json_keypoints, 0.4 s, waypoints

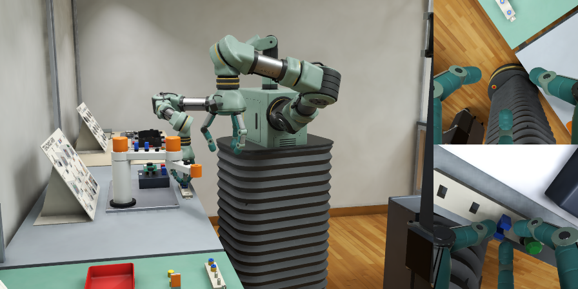R 334 -153 33, 0 0 -100, -18 -98 0, 22, tips 0 -21 145, 16 9 145, -15 9 145. L 418 520 298, 0 0 -100, 96 -27 0, 62, tips 0 38 146, 34 -19 147, -34 -19 147. Base. Camera 875 1616 522, -36 -92 -18, -93 36 -1
{"right": {"points": [333.6, -152.4, 153.3, 337.5, -132.0, 33.2, 329.7, -173.6, 33.4], "thumb": [0.0, -20.6, 145.2], "index": [16.5, 9.1, 144.8], "middle": [-15.4, 9.2, 144.8]}, "left": {"points": [418.3, 520.1, 418.3, 457.8, 508.9, 298.4, 379.1, 531.1, 298.2], "thumb": [0.0, 38.5, 146.2], "index": [34.3, -19.5, 146.8], "middle": [-33.7, -19.3, 146.6]}, "base": [0.0, 0.0, 0.000]}

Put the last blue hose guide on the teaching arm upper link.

{"right": {"points": [333.3, -151.9, 141.7, 335.2, -142.3, 21.7, 331.5, -162.4, 21.7], "thumb": [0.0, -9.3, 141.1], "index": [3.2, 2.0, 138.6], "middle": [-2.1, 1.0, 138.7]}, "left": {"points": [418.3, 519.9, 418.3, 457.7, 508.8, 298.4, 379.3, 530.9, 298.3], "thumb": [0.0, 38.4, 146.1], "index": [34.6, -19.5, 146.1], "middle": [-33.7, -18.8, 146.5]}}
